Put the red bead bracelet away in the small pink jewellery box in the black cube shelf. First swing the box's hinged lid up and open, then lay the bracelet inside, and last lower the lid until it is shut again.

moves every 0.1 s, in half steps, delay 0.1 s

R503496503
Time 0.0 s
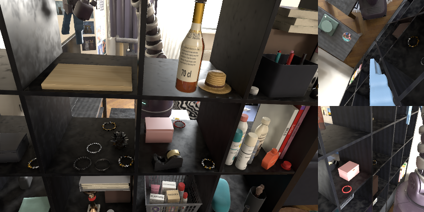C530 R405573520501600500577500436116e449493556

R513496500499498502500
R530494499496494502500
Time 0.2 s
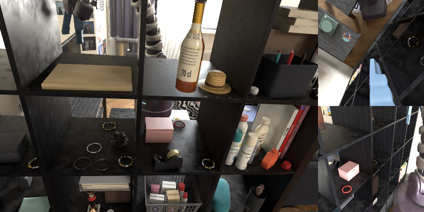C530 R405573520500600500577500437116e450493556

R554488499490490502500
R578484498486486504493
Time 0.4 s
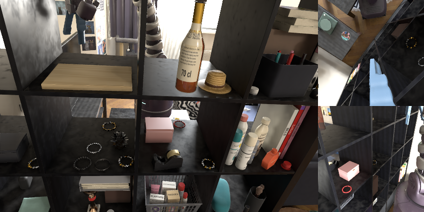C530 R413572519499600496581498441116e454490560

R593482496485484505500
R602480495485482505486
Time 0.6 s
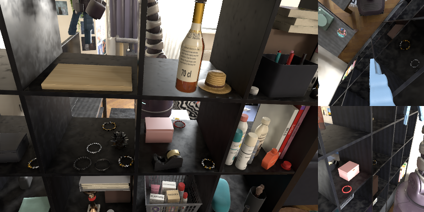C530 R421571519497600491583497445109e463487567

R602480492483482504500
R604480492483482504493
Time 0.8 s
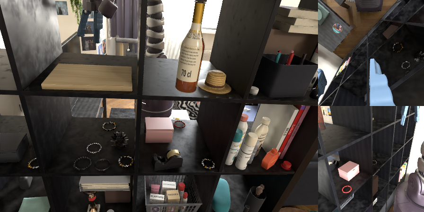C530 R432569518495599485587497451101e473485574

R602480492483482504500
R604480492485480503493
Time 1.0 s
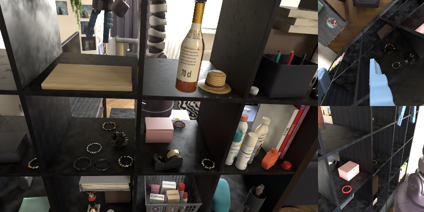C530 R442568517494597478590496457094e481484581

R604480492485480503500
R603480494483480501493
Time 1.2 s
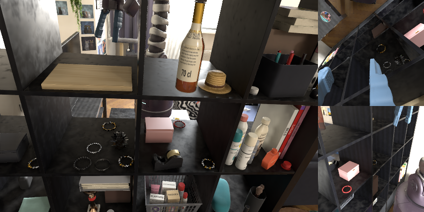C530 R454566516494596472593496464087e489484587

R602480492483480501500
R603480494485480503493e558506552
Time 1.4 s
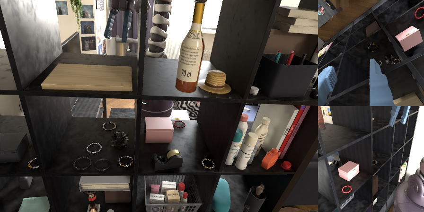C530 R465564515494594466596495471079e495484594

R606480493483480504500
R604480492483480504500
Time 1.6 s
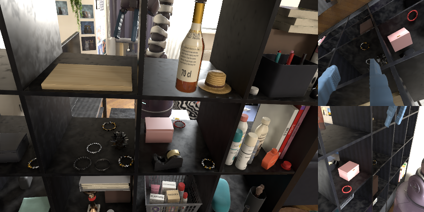C530 R476563514494591460598497478072e503486600

R604480492485480503500
R602480492485480503500
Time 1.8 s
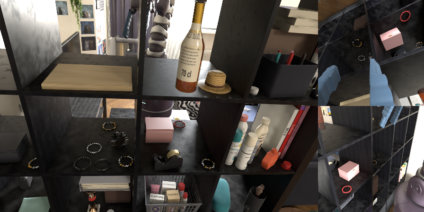C530 R487561514495589454599498486072e508487605

R602480492483480501500
R599480492486480501497
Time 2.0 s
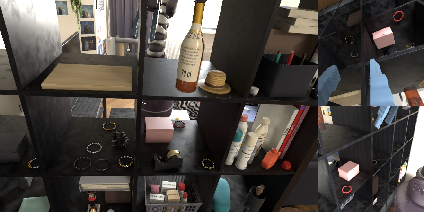C530 R498559513497586448600499492072e513489610

R579484494489484501500
R558488494492488501500
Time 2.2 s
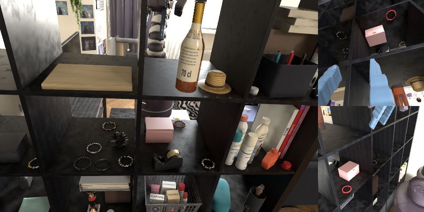C530 R508557512499583444600501499069e516491613

R534492497496492499500
R514496499497496497500
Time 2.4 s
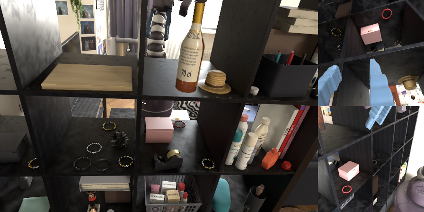C530 R511557512500582443600501501069e517491615

R501498498
hold
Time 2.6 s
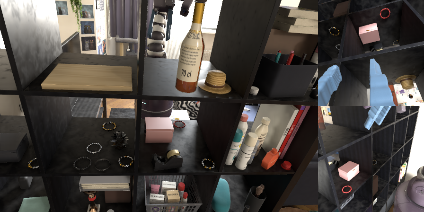C530 R511557512501582442600500501069e516492615

hold
hold
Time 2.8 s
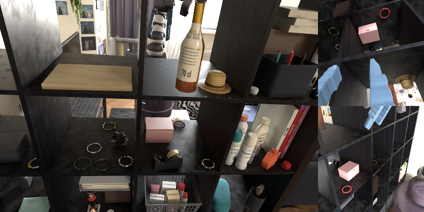C530 R511557512501582442600500501069e516492615

R500498500
R500496500
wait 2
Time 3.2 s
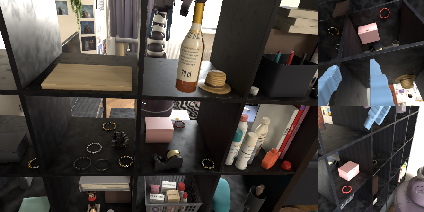C530 R511557512501582442600500501069e516491615

hold
R500500500
R500506500e507508498
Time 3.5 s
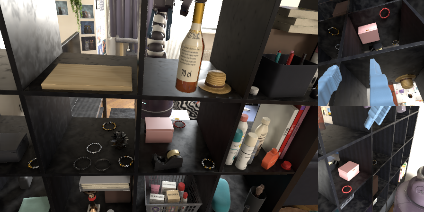C530 R511557511501582442600500501069e516491615

R500512500e507516498
R502520501e503524500
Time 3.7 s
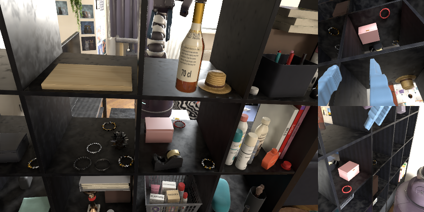C530 R511559511501582442600500501069e517493615

R500526500e501530498
R499532502e501536498
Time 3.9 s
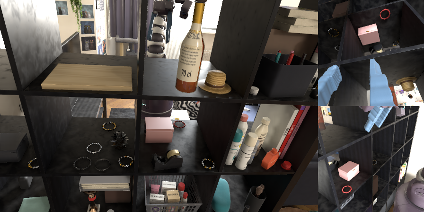C530 R511562512501582442600500501069e517496615

R500538500e500540500
R500544500e498542499
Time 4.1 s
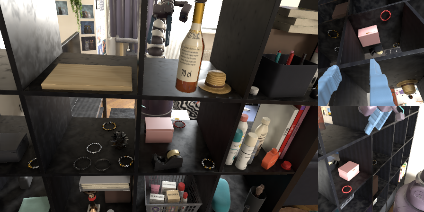C530 R511567511501582442600500501069e517501615

R500548500e498544499
R499548502e500544500
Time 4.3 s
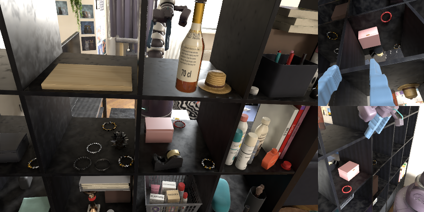C530 R511572511501582442600500501069e517506615

R499544502e500542500
R499538502e500538500
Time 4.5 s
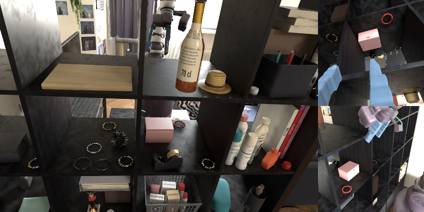C530 R511577511501582442600500501069e517511615

R502534501e500536500
R502532501e500536500
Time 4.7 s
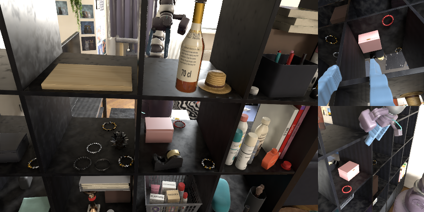C530 R511581511501582442600500501069e517515615

R500534500e501538498
R499536502e498538499
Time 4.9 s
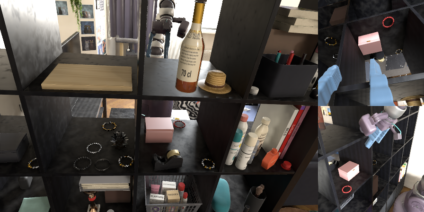C530 R511585511501582442600500501069e517519615

R499538502e498538499
R500536500e500538500
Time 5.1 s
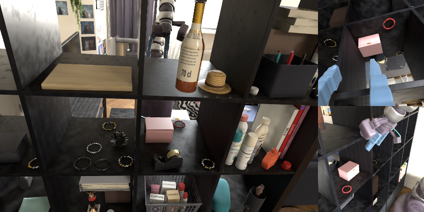C530 R511590512501582442600500501069e517523615

R500534500e501538498
R500540500e500540500
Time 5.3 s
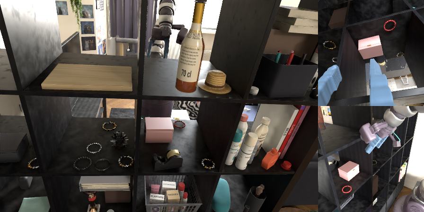C530 R511593512501582442600500501069e517527615

R500536500e498538499
R499538502e500540500
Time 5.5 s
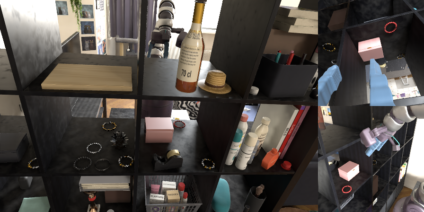C530 R511598511501582442600500501069e517532615

R499538502e500540500
R500538500e500540500
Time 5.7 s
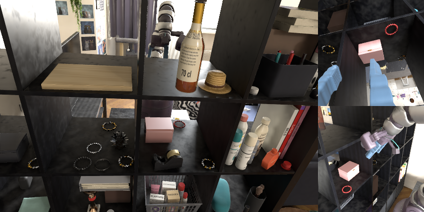C530 R511603512501582442600500501069e517536615

R500534500e501538498
R500536500e500538500
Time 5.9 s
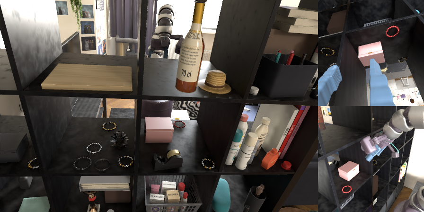C530 R511607512501582442600500501069e517541615

R500536500e498538499
R502538501e500540500
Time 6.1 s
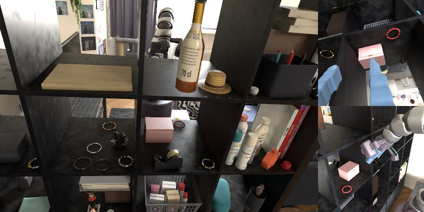C530 R511611511501582442600500501069e517545615

R499542502e500542500
R499538502e500540500
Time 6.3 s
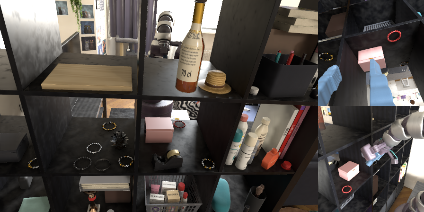C530 R511617512501582442600500501069e517549615

R500536500e500538500
R500534500e500536497
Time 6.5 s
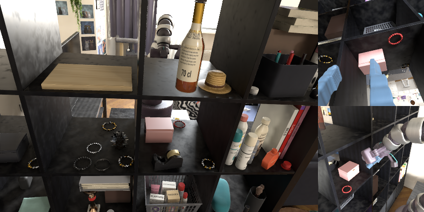C530 R511621512501582442600500501069e517554615

R500536500e498538499
R500538500e500540500
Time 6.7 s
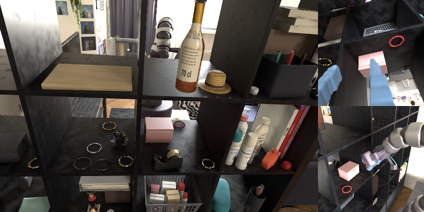C530 R511624511501582442600500501069e517558615

R500538500e500540500
R500536500e500538500
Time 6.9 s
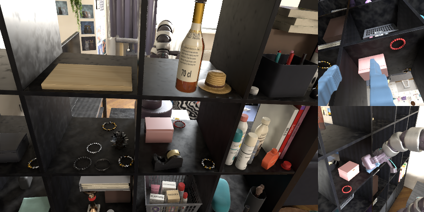C530 R511628511501582442600500501069e517562615

R499536502e500538500
R499536502e500538500
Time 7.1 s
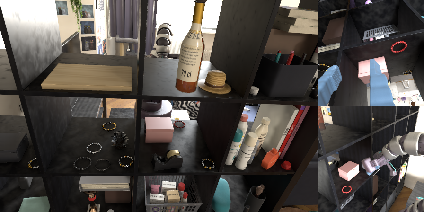C530 R511634512501582442600500501069e517567615

R502536501e500538500
R502536501e501538498
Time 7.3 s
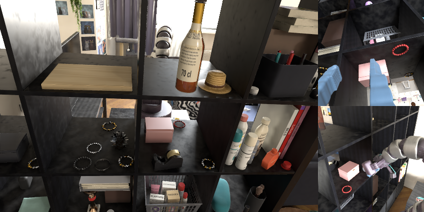C530 R511637512501582442600500501069e517571615

R500532500e501536498
R500526500e498534499
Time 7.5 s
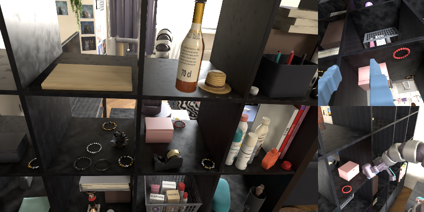C530 R511641512501582442600500501069e517575615

R500520500e498528499
R500512500e500518497
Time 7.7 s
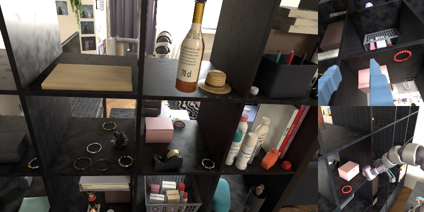C530 R511643512501582442600500501069e517578615

hold
hold
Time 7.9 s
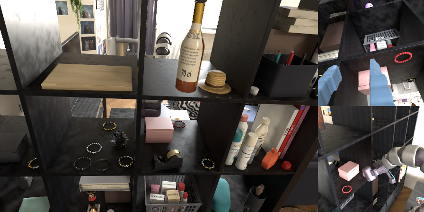C530 R511644512501582442600500501069e517579615

hold
R500500500
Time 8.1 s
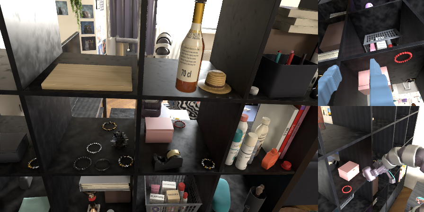C530 R511644512501582442600500501069e517579615

hold
hold
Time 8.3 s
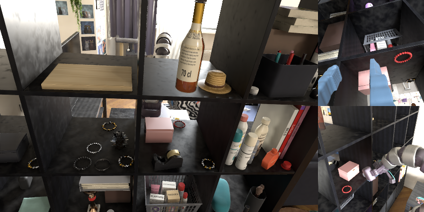C530 R511644512501582442600500501069e517579615

R502494489497502500500
R506490471494502500500
R512484447491504498500
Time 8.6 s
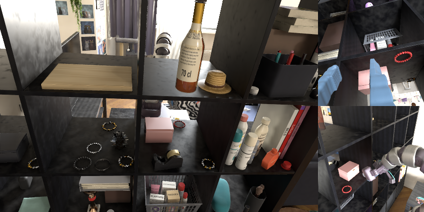C530 R511643510500581441600500501069e518579613

R517478428487508497500
R520470415483508498500
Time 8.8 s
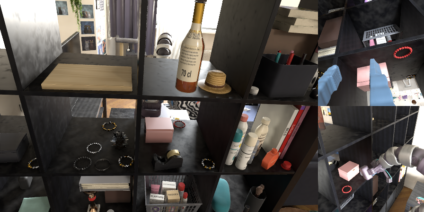C530 R513642503500579439600499498069e520578608

R522466410480508499500
R521468408479510497500
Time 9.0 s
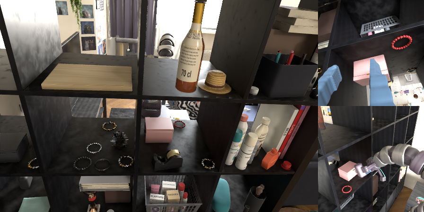C530 R515638493497575434600499495069e523578601

R521470408479510497500
R520478409479508497500
